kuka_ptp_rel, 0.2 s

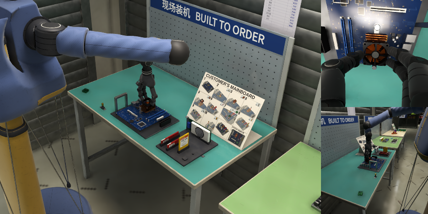R joints 83 51 -106 115 -72 -15 68, 635 -292 90, 3 -1 -100, 10 99 0, 54, tips 0 -37 181, 15 40 181, -15 40 181. Torso joints 842. Base. Camera -777 -1670 1309, 62 56 -54, 67 -74 1

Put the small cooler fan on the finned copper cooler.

PTP_REL {A1 -0.07, A2 -0.52, A3 -0.05, A4 -0.77, A5 -0.58, A6 1.00, A7 -0.05}
GRIP(38.7)
